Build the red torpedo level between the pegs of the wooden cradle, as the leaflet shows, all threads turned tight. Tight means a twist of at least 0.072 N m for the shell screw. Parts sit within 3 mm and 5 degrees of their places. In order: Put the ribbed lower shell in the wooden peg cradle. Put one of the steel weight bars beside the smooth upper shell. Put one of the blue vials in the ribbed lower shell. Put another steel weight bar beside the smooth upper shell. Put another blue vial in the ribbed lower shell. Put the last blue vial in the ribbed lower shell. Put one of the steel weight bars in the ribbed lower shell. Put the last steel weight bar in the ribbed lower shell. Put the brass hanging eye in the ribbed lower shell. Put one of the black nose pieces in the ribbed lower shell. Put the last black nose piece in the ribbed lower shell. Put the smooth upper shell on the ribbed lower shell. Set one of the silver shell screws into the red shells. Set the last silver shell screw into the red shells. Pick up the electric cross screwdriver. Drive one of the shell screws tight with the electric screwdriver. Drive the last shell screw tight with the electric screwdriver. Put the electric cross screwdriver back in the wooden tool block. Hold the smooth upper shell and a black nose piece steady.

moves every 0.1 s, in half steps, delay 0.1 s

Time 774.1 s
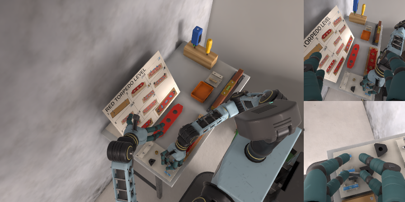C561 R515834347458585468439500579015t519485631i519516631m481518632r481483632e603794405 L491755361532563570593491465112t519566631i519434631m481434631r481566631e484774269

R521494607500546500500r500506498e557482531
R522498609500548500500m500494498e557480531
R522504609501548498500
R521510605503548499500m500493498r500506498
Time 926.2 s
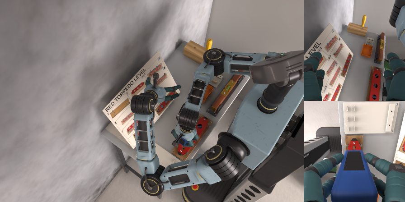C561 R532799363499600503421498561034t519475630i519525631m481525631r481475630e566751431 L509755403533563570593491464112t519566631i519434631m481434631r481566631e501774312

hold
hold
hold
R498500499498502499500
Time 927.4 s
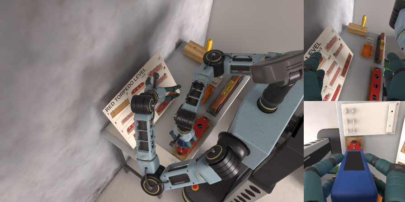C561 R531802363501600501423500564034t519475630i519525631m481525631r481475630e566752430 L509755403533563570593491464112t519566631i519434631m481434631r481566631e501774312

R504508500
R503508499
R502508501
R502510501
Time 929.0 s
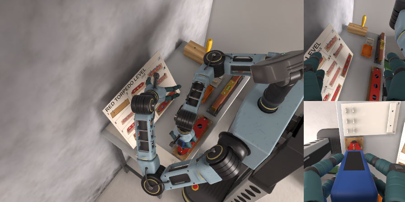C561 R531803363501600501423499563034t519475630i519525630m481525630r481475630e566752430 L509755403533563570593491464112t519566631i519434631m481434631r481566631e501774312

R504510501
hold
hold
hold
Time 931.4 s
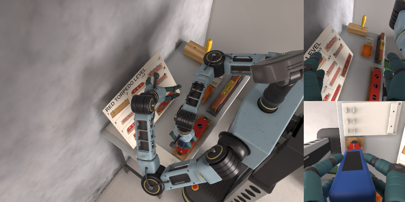C561 R531803363501600501422500562033t519474630i519523630m481526631r481475630e566753430 L509755403533563570593491464112t519566631i519434631m481434631r481566631e501774312

hold
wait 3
R502508501500492500500t500539482i501449460m501447457
R502508501500480500500
R502508501501480503500
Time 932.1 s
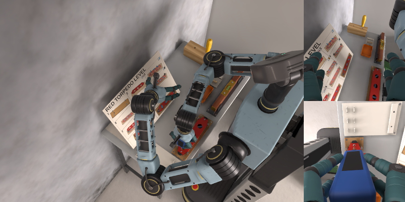C561 R531803363501600501421500561034t519474630i519524630m481525631r481475630e566753430 L509755403533563570593491464112t519566631i519434631m481434631r481566631e501774312

R502506501
R504502501
R502496501500498500500
R502490501
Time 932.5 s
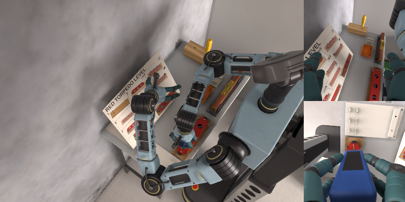C561 R531803363500600502416499554034t519474630i519524630m481525630r481475630e566752430 L509755403533563570593491464112t519566631i519434631m481434631r481566631e501774312

R503480503500500500500
R508464512499506502500
R516452525499512502500
R528450556500524500500e516484553
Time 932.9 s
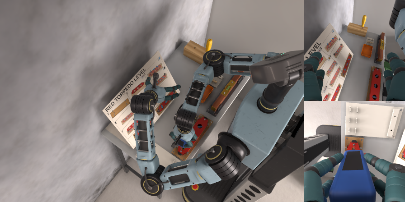C561 R531801364501600501416500554034t519474630i519524630m481525630r481475630e566752431 L509755403533563570593491464112t519566631i519434631m481434631r481566631e501774312

R538452585500534500500e529482580
R545458611502540501500e544464604
R550466626502540501500e558462612
R548470632501538498500
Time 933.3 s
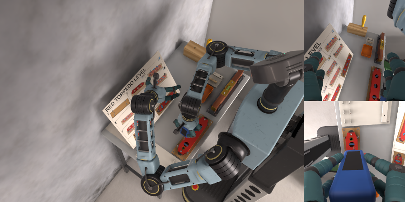C561 R536793375500600501426499567034t519474630i519524630m481525630r481475630e570749443 L509755403533563570593491464112t519566631i519434631m481434631r481566631e501774312

R547474636501534498500
R542478636501532498500
R539482639501532498500
R536484640501532498500
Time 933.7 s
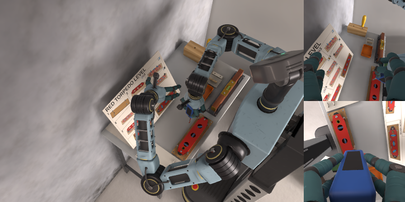C561 R543789398500600501441499581034t519474630i519524630m481525630r481475630e583745461 L509755403533563570593491464112t519566631i519434631m481434631r481566631e501774312

R534486641501530498500
R531488643501530498500
R527488643501530498500
R522490643503532499500e602482537
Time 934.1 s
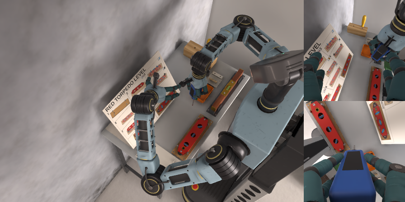C561 R548787421500600500456500590034t519474630i519524630m481525630r481475630e602745474 L509755404533563570593491464112t519566631i519434631m481434631r481565631e501774312

R520490643503532499500
R518492644503532499500
R516492643501532498500
R513494644501532498500
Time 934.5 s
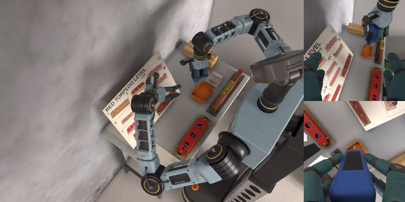C561 R551785445501600500473500596034t519474630i519524630m481525630r481475630e618742479 L509755404533563570593491464112t519566631i519434631m481434631r481566631e501774312

R511494644503534499500
R509496645502536501500
R509496645502538501500t499538482i501449460m501448457r501553459
R509498645502540501500
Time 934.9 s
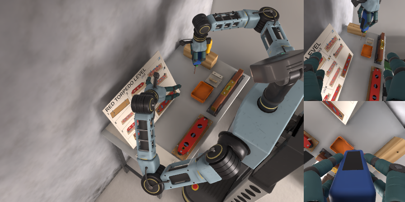C561 R552785469502600500492500600034t519474630i519524630m481525630r481475630e627741480 L509755404533563570593491464112t519566631i519434631m481434631r481566631e501774312

R510500643503542499500
R511502639503544499500e485492501
R511504633502548501500e478492500
R514508619502550501500e477494500
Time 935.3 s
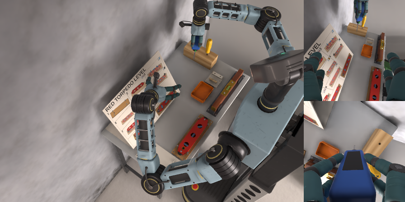C561 R554785493502600499515501599034t519474630i519524630m481525630r481475630e627741480 L509755404533563570593491464112t519566631i519434631m481434631r481566631e501774312

R516512603504550501500e477498500
R517514584504548500500e479498498
R518516565503546499500
R515518544503540499500
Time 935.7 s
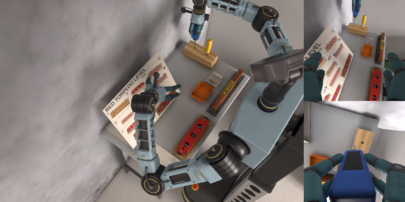C561 R556787511502600499543500590034t519474630i519524630m481525630r481475630e625740480 L509755404533563570593492464112t519566631i519434631m481434631r481566631e502774312

R513520528502532501500
R508514514502520501500
R505506504
hold
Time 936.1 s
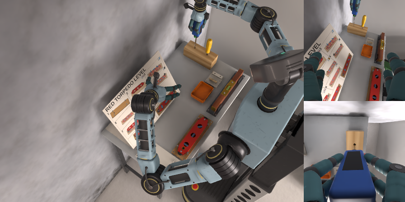C561 R558791518502600499560500580034t519474630i519524630m481525630r481475630e623741480 L509755404533563570593491464112t519566631i519434631m481434631r481566631e501774312

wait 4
R502494494
R500494494
hold
hold
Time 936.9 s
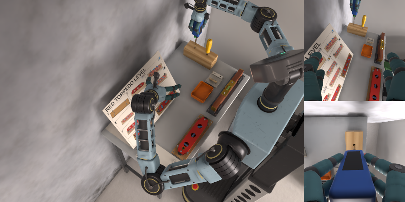C561 R558791518501600499561500579034t519474630i519524630m481525630r481475630e624741480 L509755404533563570593491464112t519566631i519434631m481434631r481566631e501774312

Ri501449460m501447457r501553459
Ri501449460m501447457r501553459
Ri501449461m501448457r501553459
R503500497500502500500i501449461m501448457r501553459
R505504498499506502500i501449461m501448457r501553459
R507512498i501449461m501447457r501553459
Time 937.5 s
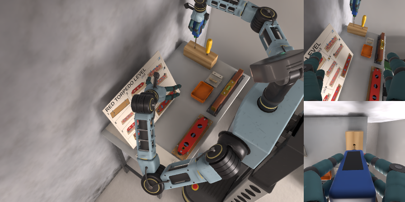C561 R558791518501600499561500579034t519474630i519524630m481525630r481475630e624741480 L509755404533563570593491464112t519566631i519434631m481434631r481566631e501774312

R505520498i501449461m501447457r501553459
R503532497i501449461m501448457r501553459
R501546496i501449461m501448457r501553459
R501558496i501449461m501447457r501553459
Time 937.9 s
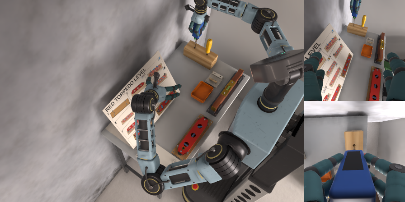C561 R558796518501600499563501578034t519474630i519524630m481525630r481475630e624743480 L509755404533563570593491464112t519566631i519434631m481434631r481566631e501774312

R501564496i501449461m501447457r501553459
R503556497i501449461m501447457r501553459
R503542497i501449461m501448457r501553459
R503526497i501449461m501448457r501553459
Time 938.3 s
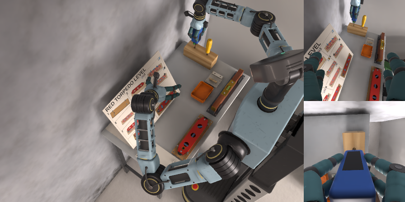C561 R558806518501600499563501578034t519474630i519524630m481525630r481475630e624746479 L509755404533563570593491464112t519566631i519434631m481434631r481566631e501774312

Ri501449461m501448457r501553459
Ri501449461m501448457r501553459
Ri501449461m501448457r501553459
Ri501449461m501447457r501553459
Ri501449461m501448457r501553459
R501498496t499530488i501457474m501455471r501545473
Rt500511497i501483494m501482494r501518494
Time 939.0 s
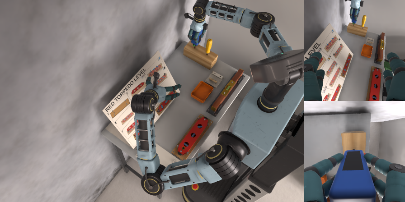C561 R558809518500600499563501578034t519474630i519524630m481525630r481475630e624748479 L509755404533563570593491464112t519566631i519434631m481434631r481566631e501774312

Rt500499500i500501500m500501500r500499500
Rt500497500i500503500m500503500r500497500
Rt500495500i500504500m500505500r500495500
R501496498t500483500i500517500m500517500r500484500
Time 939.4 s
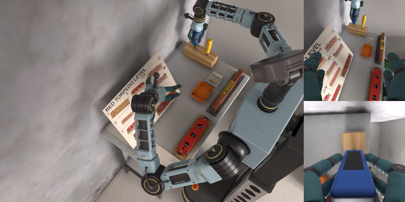C561 R558809518501600499563501578040t519471630i519528631m481528631r481472631e624748479 L509755404533563570593491464112t519566631i519434631m481434631r481566631e501774312

Rt500483500i500517500r500484500
R501492498t500490500i500513500m500512500r500488500
R501488498t500498500i500505500m500504500r500495500
R501472496r500499500
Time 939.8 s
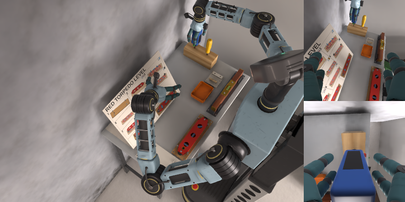C561 R558809518501600499563501578070t519456630i519543631m481543631r481457631e624748479 L509755404533563570593491464112t519566631i519434631m481434631r481566631e501774312

R501454496
R501430496
R501414498
R500402494501496503500e500464504
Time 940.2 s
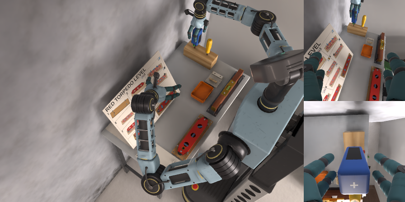C561 R558801518500600499563501578070t519457631i519543631m481543631r481457631e624746479 L509755404533563570593491464112t519566631i519434631m481434631r481566631e501774312

R499402485503490503500e505466504
R499420470504478506500e520470503
R499446452505466508500
R500472434506458511500
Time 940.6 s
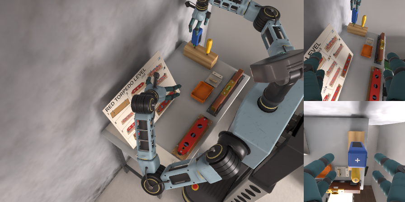C561 R558786515498600501557500582070t519457631i519543631m481543631r481457631e626740480 L509755404533563570593491464112t519566631i519434631m481434631r481566631e501774312

R499488418506454513500
R501504402505454515500
R504516390505454515500
R508528379502454516500
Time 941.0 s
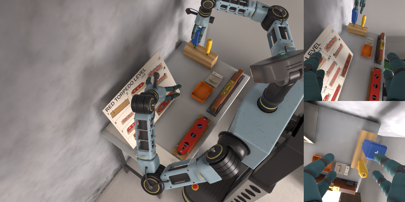C561 R558784502490599504534500594070t519457631i519543631m481543631r481457631e635740480 L509755404533563570593491464112t519566631i519434631m481434631r481566631e501775312

R510536373502454516500
R516542369501454515500
R518548368499456515500
R523552367496456516500
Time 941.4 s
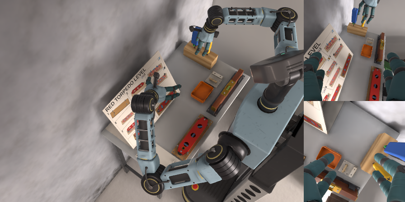C561 R559790482480598503508499600070t519457631i519543631m481543631r481457631e645741478 L509755404533563570593491464112t519566631i519434631m481434631r481566631e501775312

R527556369496456516500
R530558372496456516500
R533558375496454516500
R535558381494454515500
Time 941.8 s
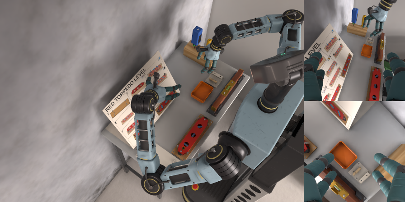C561 R563799461472596496483499599070t519457631i519543631m481543631r481457631e653742476 L509755404533563570593491464112t519566631i519434631m481434631r481566631e501775312

R538556388492454516500
R539552399492454516500
R536548411492454516500
R533542425491454514500
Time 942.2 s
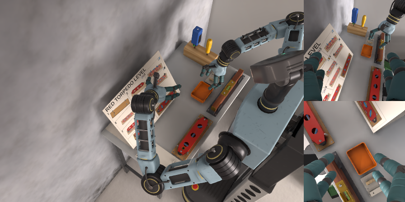C561 R569808442466593485458500591070t519457631i519543631m481543631r481457631e659743474 L509755404533563570593491464112t519566631i519434631m481434631r481566631e501775312

R529536440491456514500
R523526457491462512500
R517518472493470508500
R510510485496480505500
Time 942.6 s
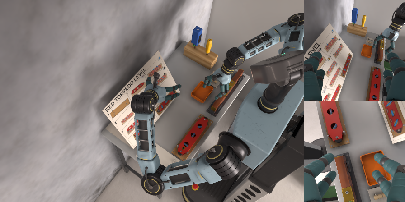C561 R573814433465589472437500578070t519457631i519543631m481543631r481457631e662743472 L509755404533563570593491464112t519566631i519434631m481434631r481566631e501775312

hold
hold
hold
hold
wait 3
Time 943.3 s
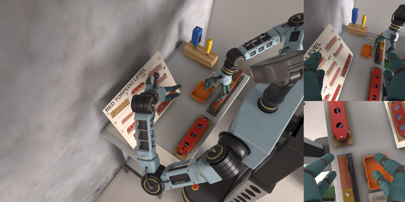C561 R574815432466588469432500574070t519457631i519543631m481543631r481457631e662743472 L509755404533563570593491464112t519566631i519434631m481434631r481566631e501775312

R501500498
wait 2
R491512477500498500500t500513500i500487500m500488500r500512500
R481524454500494500500e457530518
R468542426497488501500t500512500i500488500m500488500r500512500
R459554405497482501500i500492499m500492499r500508499
R455564393497478501500t500518495i500472492m500472492r500528492
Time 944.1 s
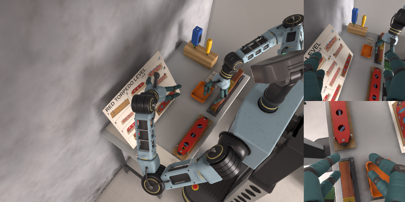C561 R572819426467588467430500572047t519469631i519532631m481533631r481467631e657748474 L509755404533563570593492464112t519566631i519434631m481434631r481566631e501774312

R455564393499478504500t500506499i500491498m500491498r500509498
R463558411499484502500t500498501i500503501m500503501r500497501
R474548434499490502500
R487530461499494502500
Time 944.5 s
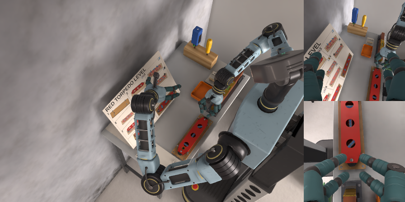C561 R564830409470588462422500563025t519477629i519519628m481519629r481480629e640762474 L509755404533563570593491464112t519566631i519434631m481434631r481566631e501774312

Rr500496501
hold
hold
hold
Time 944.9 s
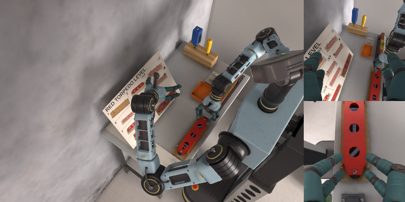C561 R562834404471587461421500561040t519472631i519528631m481528631r481472631e635767473 L509755404533563570593491464112t519566631i519434631m481434631r481566631e501774312

hold
R502500501
hold
R502500501
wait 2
R501510498500494500500
R503522499500488500500
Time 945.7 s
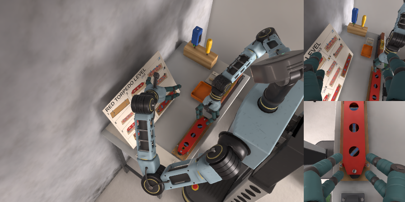C561 R562834404470587461421500561040t519472631i519528631m481528631r481472631e636766473 L509755404533563570593491464112t519566631i519434631m481434631r481566631e501774312

R503532499
R503536499502492501500
R503532499
R503524499
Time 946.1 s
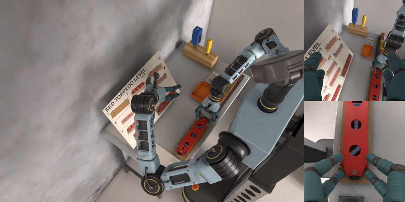C561 R562838404473587460417500556040t519472631i519528631m481528631r481472631e635768472 L509755404533563570593491464112t519566631i519434631m481434631r481566631e501774312

R503514499
hold
hold
hold
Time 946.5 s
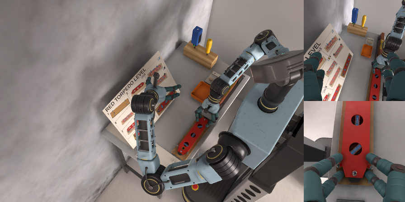C561 R563841404473587460417500556040t519472631i519528631m481528631r481472631e634769472 L509755404533563570593491464112t519566631i519434631m481434631r481566631e501774312

Rt500505500i500495500m500495500r500505500
R500500500498500499500
Rt500505500r500505500
R501500498500500500500t500505500i500501500m500495500r500505500
Rt500501500i500499500m500498500r500502500e493496502
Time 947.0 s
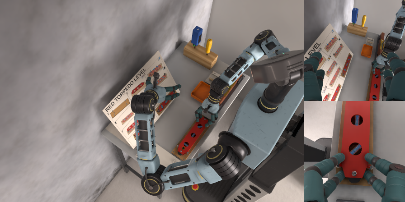C561 R562841404473587459417500556034t519476631i519526631m481524631r481476631e634769472 L509755404533563570593491464112t519566631i519434631m481434631r481566631e501774312

Rt500504499i500494499m500496499r500504499
Rt500507497i500488497m500491497r500509497
Rt500506498i500490498m500493498r500507498
Rt500505499i500491498m500496499r500504499
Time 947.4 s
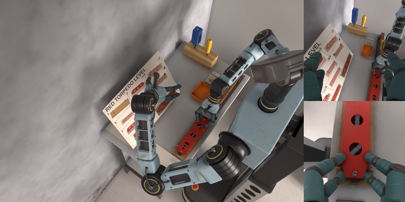C561 R562841404473587460417500556034t519476631i519527631m481521631r481479631e633768472 L509755404533563570593491464112t519566631i519434631m481434631r481566631e501774312

Rr500504499
hold
Rm500496499
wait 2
R502498501500508500500
R502498501500514500500
R500498500500520500500
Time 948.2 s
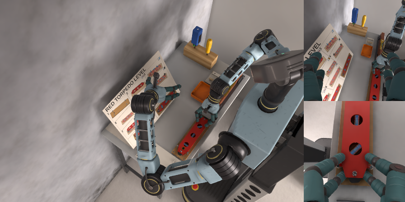C561 R562841404472587460418500557034t519476631i519526631m481521630r481479631e634768472 L509755404533563570593491464112t519566631i519434631m481434631r481566631e501774312

R500498500500518500500i500491498m500495499r500505499
R500498500500514500500t500507498i500490498m500494498r500506498
Rt500508498m500493498r500507498
Ri500490497
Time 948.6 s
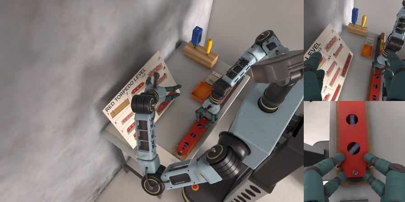C561 R563841405469587463424500564034t519474632i519525631m481521630r481480630e636769471 L509755404533563570593491464112t519566631i519434631m481434631r481566631e501774312

hold
hold
Rt500508498i500492498m500494499r500504499
Rt500504499i500497499m500499500r500499500
Rt500499500i500502500m500505501r500493501
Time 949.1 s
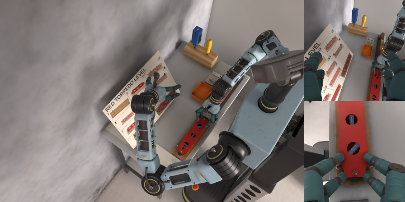C561 R563841405468587463424500565034t519474632i519524631m481521630r481480630e636769471 L509755404533563570593491464112t519566631i519434631m481434631r481566631e501774312

Rt500497500i500504500m500507501r500491501
R501500498t500497499i500505500m500508500r500491500
Rm500505500r500495500
Ri500502500m500502500r500498500
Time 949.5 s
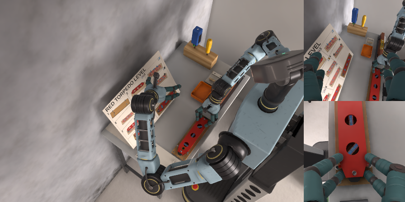C561 R562841405468587463424500565039t519472631i519527631m481527631r481473631e636769471 L509755404533563570593491464112t519566631i519434631m481434631r481566631e501774312

hold
hold
Rt500501500
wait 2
R501482498
R501462498
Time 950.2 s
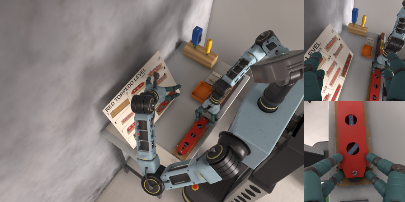C561 R562841405468587463424500565041t519472631i519529631m481529631r481471631e636770471 L509755404533563570593491464112t519566631i519434631m481434631r481566631e501774312

R501446498
R502440501
R503436503
R505432508
